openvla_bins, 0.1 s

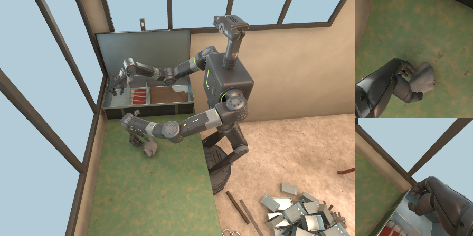R -397 -162 1267, -7 65 76, -95 19 -24, 17, tips 15 31 124, 21 63 125, 4 63 125, -13 63 122, -27 65 110. L -216 156 1246, 69 61 40, 67 -31 -68, 64, tips 15 -8 124, 21 -86 125, 4 -87 125, -12 -85 122, -27 -88 109. Base. Camera 1933, 0 -64 -77

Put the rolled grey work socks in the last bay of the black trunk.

128 128 128 128 128 128 46 128 128 128 128 128 128 128 128 128 128 128 128 128 128 128 130 125 124 132 118 136 213 128 128 128 128 128 128 128 128 128 128 128 128 128 128 128 128 128 128
